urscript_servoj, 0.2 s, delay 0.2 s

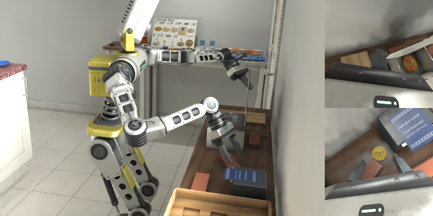R joints 41 55 -35 103 -143 87 56, 532 -381 81, 51 -26 -82, -45 -89 1, 77. L joints 76 45 -67 95 -112 54 16, 612 137 198, 65 -43 -62, -55 -83 0, 0. Torso joints 415. Base. Camera 448 -1672 732, -14 93 -35, 99 15 2
servoj([0.7077, 0.9599, -0.6138, 1.8044, -2.4964, 1.5117, 0.9707]) # right
rq_move(76) # right
servoj([1.3323, 0.7795, -1.1720, 1.6504, -1.9493, 0.9368, 0.2810]) # left
rq_move(255) # left
set_torso([0.415])
set_base([0.000, 0.000, 0.0000])

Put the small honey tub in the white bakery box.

servoj([0.7810, 0.8748, -0.7100, 1.7358, -2.6288, 1.6664, 1.2544]) # right
servoj([1.3451, 0.7813, -1.1847, 1.6489, -1.9418, 0.9329, 0.2833]) # left
rq_move(254) # left
set_torso([0.413])
set_base([0.000, 0.000, -0.0004])
